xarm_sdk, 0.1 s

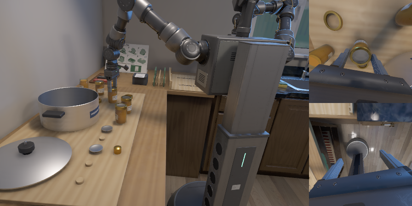R 353 -160 336, 0 0 -100, 0 -100 0, 110. L 325 621 105, 0 0 -100, -91 40 -1, 65. Base. Camera -896 619 508, 91 -20 -37, -19 -98 7
right.set_servo_cartesian([352.7, -159.9, 335.9, -179.9, -0.1, 0.0])
right.set_gripper_position(850)
left.set_servo_cartesian([325.3, 620.9, 104.7, -179.7, -0.1, -113.9])
left.set_gripper_position(503)
base.move(0.0, 0.0, 0.0)

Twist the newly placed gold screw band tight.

right.set_servo_cartesian([352.7, -160.0, 335.8, -179.9, -0.1, 0.0])
left.set_servo_cartesian([325.4, 621.0, 111.1, -179.7, -0.1, -109.3])
left.set_gripper_position(565)
